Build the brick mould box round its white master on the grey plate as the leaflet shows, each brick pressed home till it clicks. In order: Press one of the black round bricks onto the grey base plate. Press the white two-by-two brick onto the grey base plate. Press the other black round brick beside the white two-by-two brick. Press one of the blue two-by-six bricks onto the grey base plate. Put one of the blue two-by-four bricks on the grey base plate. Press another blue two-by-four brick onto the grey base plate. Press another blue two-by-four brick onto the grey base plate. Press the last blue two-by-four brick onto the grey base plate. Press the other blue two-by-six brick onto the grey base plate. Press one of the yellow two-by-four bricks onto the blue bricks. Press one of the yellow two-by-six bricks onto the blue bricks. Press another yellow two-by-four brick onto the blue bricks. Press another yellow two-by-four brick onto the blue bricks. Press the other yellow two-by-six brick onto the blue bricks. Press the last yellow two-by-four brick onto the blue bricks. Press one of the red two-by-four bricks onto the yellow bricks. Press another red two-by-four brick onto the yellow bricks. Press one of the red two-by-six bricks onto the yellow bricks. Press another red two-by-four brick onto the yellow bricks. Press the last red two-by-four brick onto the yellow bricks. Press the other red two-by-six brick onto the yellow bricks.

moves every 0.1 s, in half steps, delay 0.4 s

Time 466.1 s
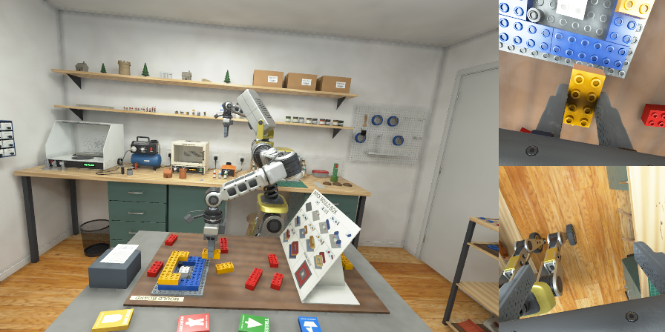C511 R464529666500600500499500600110e528495692 L473621440500600500496500600031e539537448

hold
L500502500
hold
hold
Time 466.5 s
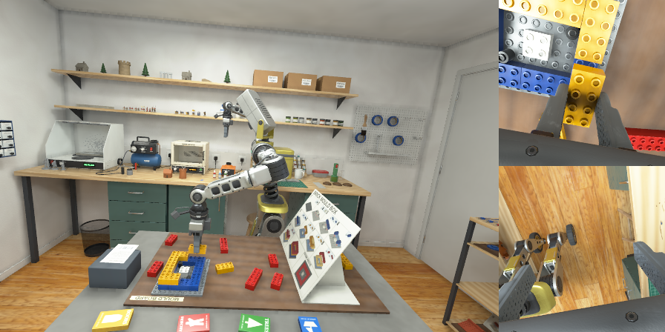C511 R464529666500600500499500600110e528495692 L464623445499600500496500600031e531540448

L502504501
L502508499
L502514499
L502520501
L500520500
L498516499
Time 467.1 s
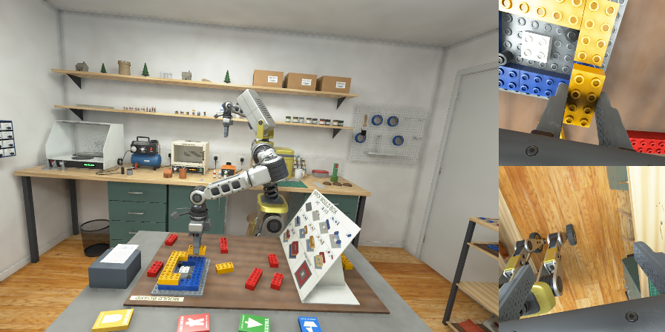C511 R464529666500600500499500600110e528495692 L464624445499600500496500600031e531540448

L498512499
L498508499
L498508499
L499510502
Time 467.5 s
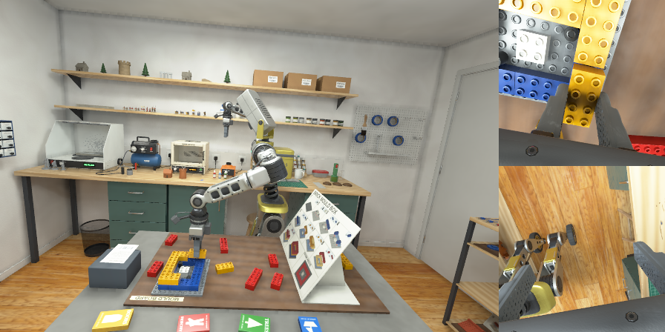C511 R464529666500600500499500600110e528495692 L464628445499600500496500600031e529541448

L500514500
L500520500501500498500
L500526500
L500530500500500500500
